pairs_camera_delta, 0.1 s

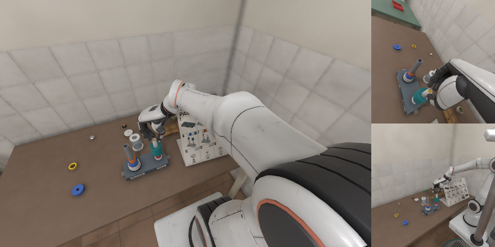R -141 64 682, 0 70 71, -89 -32 31, 20, tips 21 46 176, 34 88 178, 9 87 178, -14 58 90, -31 56 82. Base. Camera 737, 0 -70 -71

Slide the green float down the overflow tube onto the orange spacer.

position x=+0 y=-1 z=-1 grip=+1 thumb thumb_x=+0 thumb_y=+0 thumb_z=+0 index index_x=+0 index_y=+0 index_z=+0 middle middle_x=+0 middle_y=+0 middle_z=+0 ring ring_x=+0 ring_y=+0 ring_z=+3 little little_x=+0 little_y=+0 little_z=+2 | base forward=+0 left=+0 turn_left=+0.0
